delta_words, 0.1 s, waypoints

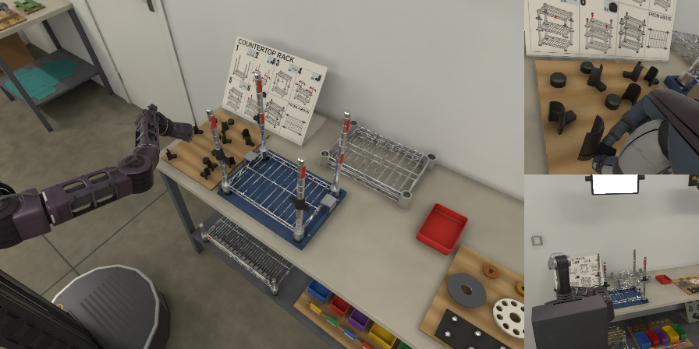R -339 876 943, -5 93 37, 99 0 13, 3, tips 13 28 104, 13 50 105, 6 37 54, -8 34 49, -18 34 44. Base. Camera 934, -5 76 64, 100 6 0

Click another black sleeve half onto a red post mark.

R right 6 up 26 near 19 tipaway 0 close 3t500504499i500496499m500500502r500502500l500500501 B500500500
